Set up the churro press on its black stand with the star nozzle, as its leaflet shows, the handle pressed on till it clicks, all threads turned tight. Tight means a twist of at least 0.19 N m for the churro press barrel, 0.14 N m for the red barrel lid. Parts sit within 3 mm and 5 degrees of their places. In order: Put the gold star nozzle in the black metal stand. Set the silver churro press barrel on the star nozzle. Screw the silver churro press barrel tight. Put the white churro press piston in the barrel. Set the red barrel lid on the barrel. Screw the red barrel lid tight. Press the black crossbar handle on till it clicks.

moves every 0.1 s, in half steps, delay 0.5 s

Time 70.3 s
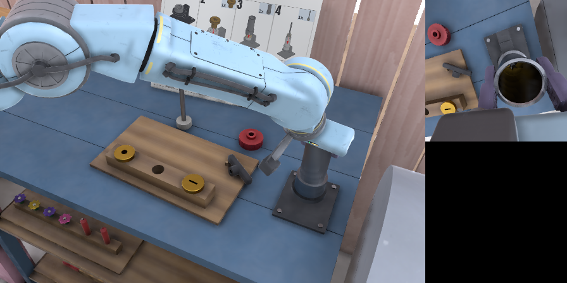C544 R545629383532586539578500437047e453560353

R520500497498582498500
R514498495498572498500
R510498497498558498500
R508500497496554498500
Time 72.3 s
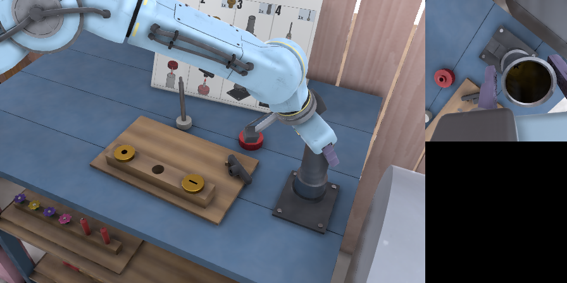C544 R547630385544587524548499412060e449556367

R495502488500450500500
R497502488502452502500
R499502488502464502460
R500502496500484500460
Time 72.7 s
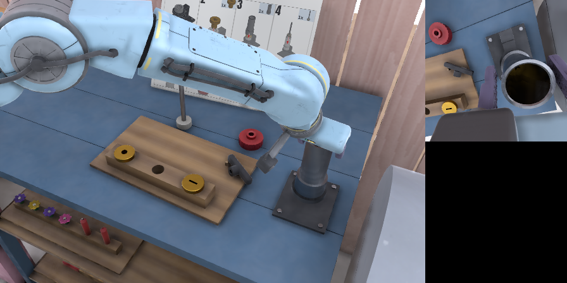C544 R543629383523587544589500455060e454561351

R504500502500508500460
R506500506500532500460
R507500509500546500490
R509500509500552500490
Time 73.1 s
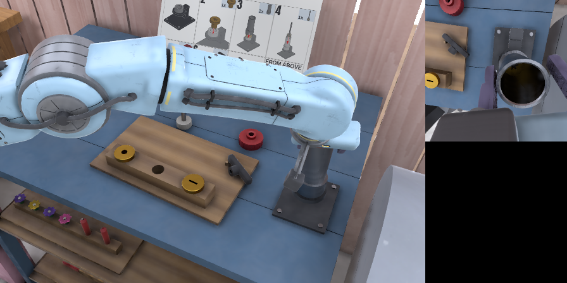C544 R542629381508587549599500485060e458571348

R511500511500558498490e478442532
R513500509500570498500e472446548
R515500509498580498500
R518500507498588498500
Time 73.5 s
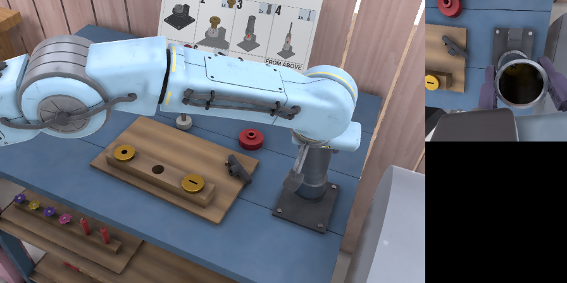C544 R543629381514587548596500471048e457568348

R516500503498586498500
R516500501498584498500
R516500499498584498500
R516500497498582498500
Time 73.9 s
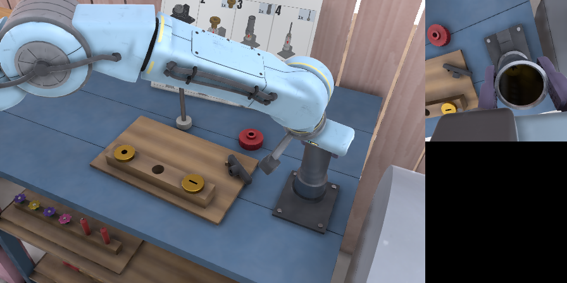C544 R546629384534587536572500431048e452559357

R518498495498584496500
R516498495496574496500
R508500501496544498500
hold
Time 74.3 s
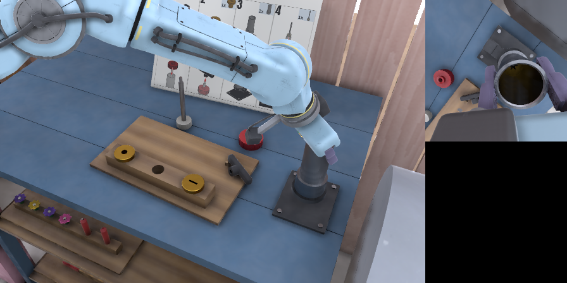C544 R550630384547587511522501402048e448560373

R500500504
hold
R498500506498500500511
R495500510498486500500
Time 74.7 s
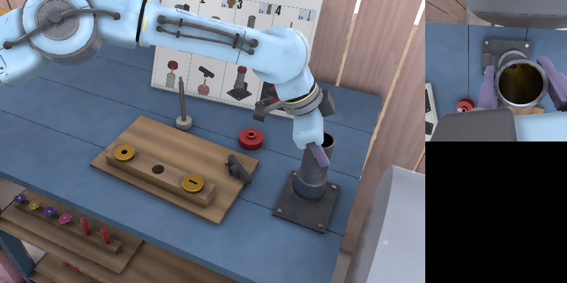C544 R553630382548587489477501403048e448570383

R491500511498466500500
R487500507500446500500
R483500507500432502500
R479500507500424502500
R480500503500424500500
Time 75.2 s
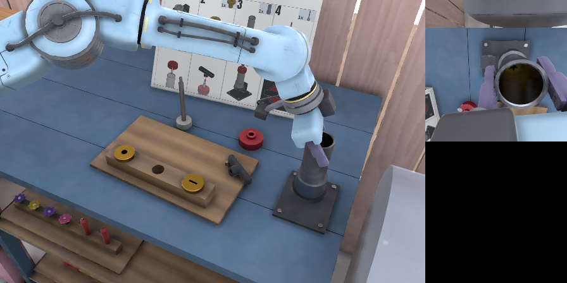C544 R553630382548587488475501403049e448572383

R480498499500424500500e516476421
R480498495502422500500e520496423
R481500491502418502500
R481500487502418502500
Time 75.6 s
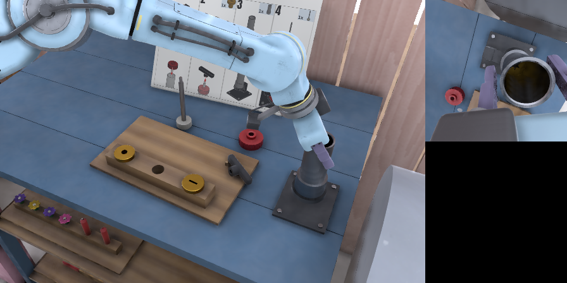C544 R550630385549587506512500401059e447562377

R487500487502430500500
R491502485500442500500
R495502488500448502500
R497502490500454502460
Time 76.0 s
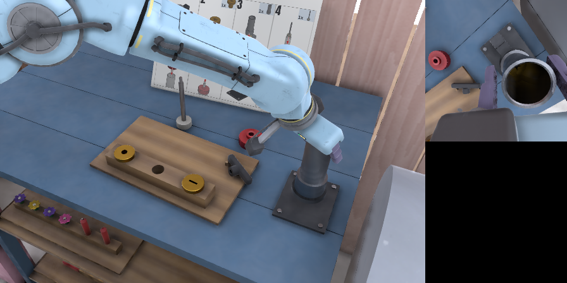C544 R546629385539587532564499423059e450556361

R501502490500470502460
R502500496502492500460
R504500504500520500460
R507500509500542500490
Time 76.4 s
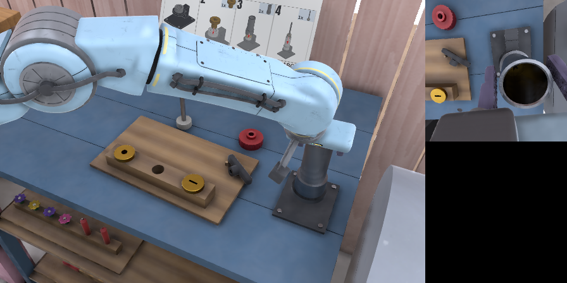C544 R543629382517587547594499467059e456565349

R509500513500554498490
R513500513500564498490
R515500511500580498500
R511500509500568498500
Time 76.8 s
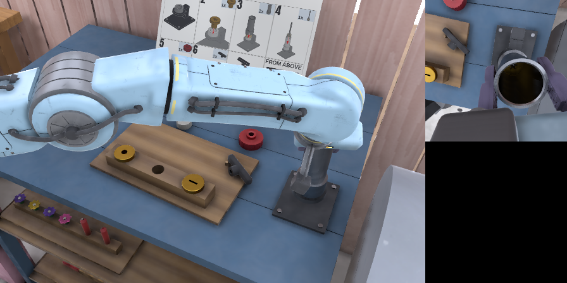C544 R543629380506587549599500487048e458574348

R508498503500540498500
hold
hold
R498500500500508498500
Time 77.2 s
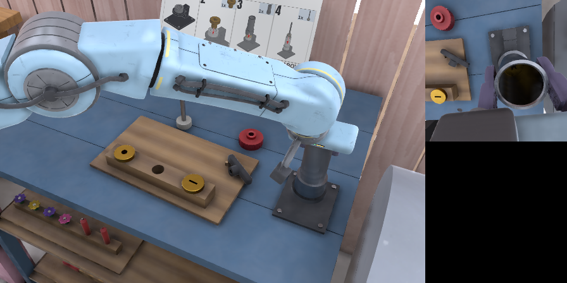C544 R544630382522587544589500455048e455563350

R504500502498536498500
R512500503498564500500
R514498505500574500500
R510498503500550496500
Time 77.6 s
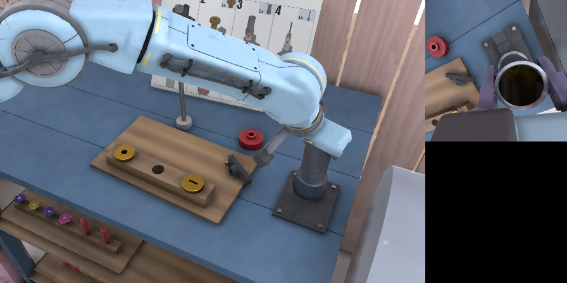C544 R546630384534587536572500431048e452559356

R502498502498522498500
hold
hold
R506500500498534498500
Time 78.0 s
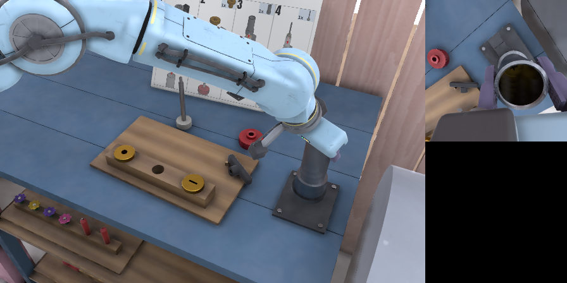C544 R547630384541587528555501417048e451557362

R514500497498566498500
R520498495498582498500
R523498492498584498500
R515498493498560498500
